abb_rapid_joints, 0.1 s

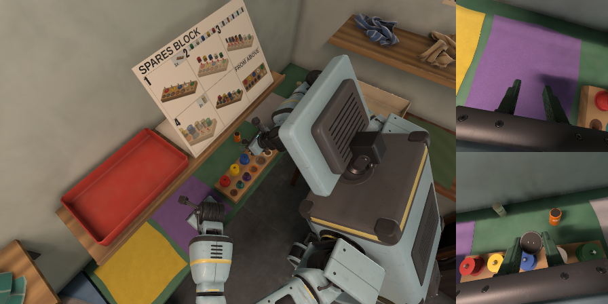R joints 133 20 -89 117 -127 95 95, 547 -34 122, 71 -1 -70, -1 -100 1, 34. L joints 141 68 -100 122 73 -71 -127, 547 306 84, 50 -5 -86, -8 -100 1, 38. Torso joints 266. Base. Camera 235 456 969, 35 -41 -84, -82 -57 -6
T_ROB_R: MoveAbsJ [133.4,20.4,-89.4,117.4,-127.3,95.4,95.2], vmax, fine, tool0;
T_ROB_R: g_MoveTo 33.6;
T_ROB_L: MoveAbsJ [140.5,67.6,-99.7,122.1,73.5,-70.7,-126.5], vmax, fine, tool0;
T_ROB_L: g_MoveTo 38.2;
Set_torso [266.1];
Set_base [0.0,0.0,0.0];

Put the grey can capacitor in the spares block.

T_ROB_R: MoveAbsJ [134.0,21.2,-87.2,121.1,-120.7,98.1,96.9], vmax, fine, tool0;
T_ROB_R: g_MoveTo 22.5;
T_ROB_L: MoveAbsJ [140.3,67.5,-99.8,122.1,73.3,-70.6,-126.4], vmax, fine, tool0;
Set_torso [267.8];
